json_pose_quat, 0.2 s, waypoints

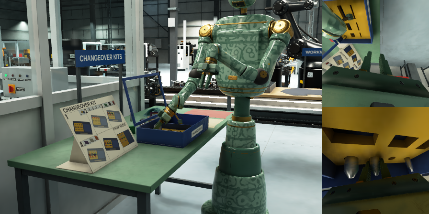R 532 -288 46, 40 -50 -76, 78 63 -1, 24. L 444 -16 307, 46 0 -89, 3 100 1, 23. Base. Camera 1948 898 504, -77 -62 -17, -63 78 -1
{"right": {"position": [0.532, -0.288, 0.046], "rotation": [0.309, 0.404, 0.848, -0.150], "gripper": 0.024}, "left": {"position": [0.444, -0.016, 0.307], "rotation": [0.236, 0.016, 0.972, 0.001], "gripper": 0.023}, "base": [0.000, 0.000, 0.000]}

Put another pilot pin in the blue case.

{"right": {"position": [0.532, -0.287, 0.046], "gripper": 0.039}, "left": {"position": [0.444, -0.016, 0.308]}, "base": [0.000, 0.000, 0.001]}
